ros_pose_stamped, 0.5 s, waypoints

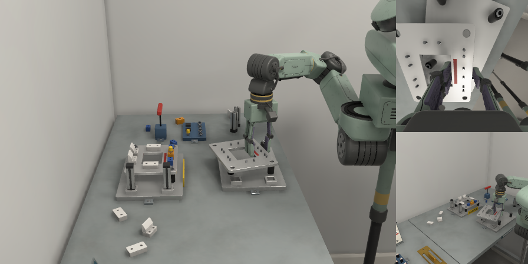R 503 -63 88, 0 0 -100, -91 -41 0, 44. Base. Camera 537 1150 669, 11 -91 -40, -99 -12 -1
pose: {position: {x: 0.5027, y: -0.0630, z: 0.0881}, orientation: {x: -0.838, y: 0.545, z: -0.002, w: 0.000}}
gripper: {position: 0.0445}
base: {forward: 0.0000, left: 0.0000, turn_left: 0.000}

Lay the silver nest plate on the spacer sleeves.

pose: {position: {x: 0.4814, y: -0.1177, z: 0.0781}, orientation: {x: -0.756, y: 0.655, z: -0.003, w: 0.002}}
gripper: {position: 0.0349}
base: {forward: -0.0002, left: -0.0001, turn_left: 0.000}
